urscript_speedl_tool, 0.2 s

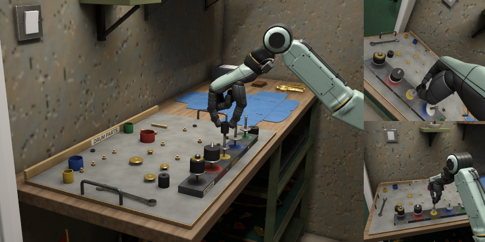R 123 380 1158, 0 100 0, -96 0 29, 7, tips 20 38 148, 21 74 149, 8 54 76, -13 52 67. Base. Camera 514, 0 31 95, 100 -1 0

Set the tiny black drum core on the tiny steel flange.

speedl(in_tool([0.000, 0.002, 0.067, 0.00, 0.00, 0.00]), a=5)
rq_move(255)
set_thumb([0.000, 0.000, 0.000])
set_index([0.000, 0.000, 0.000])
set_middle([0.000, 0.000, 0.000])
set_ring([0.000, 0.000, 0.000])
set_base([0.000, 0.000, 0.00])
